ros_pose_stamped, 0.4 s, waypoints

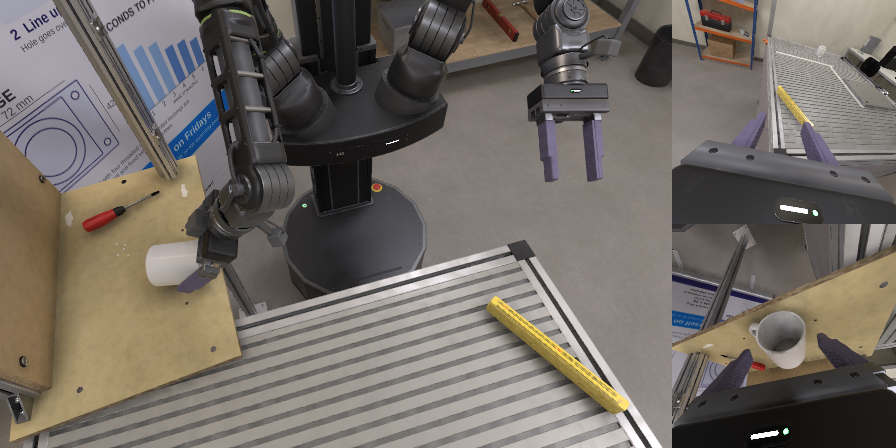R 445 -427 982, -23 -63 -75, 97 -21 -12, 110. L 545 223 1079, 84 -24 -49, -23 -97 7, 60. Camera 873 -242 1581, -57 11 -82, 27 96 -5
right_pose: {position: {x: 0.4451, y: -0.4266, z: 0.9823}, orientation: {x: 0.712, y: 0.605, z: -0.310, w: 0.177}}
right_gripper: {position: 0.1100}
left_pose: {position: {x: 0.5446, y: 0.2229, z: 1.0794}, orientation: {x: 0.859, y: -0.082, z: 0.498, w: 0.090}}
left_gripper: {position: 0.0604}

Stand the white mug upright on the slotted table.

right_pose: {position: {x: 0.4343, y: -0.4550, z: 0.9475}, orientation: {x: 0.711, y: 0.609, z: -0.304, w: 0.176}}
left_pose: {position: {x: 0.5444, y: 0.2229, z: 1.0793}, orientation: {x: 0.859, y: -0.082, z: 0.498, w: 0.089}}
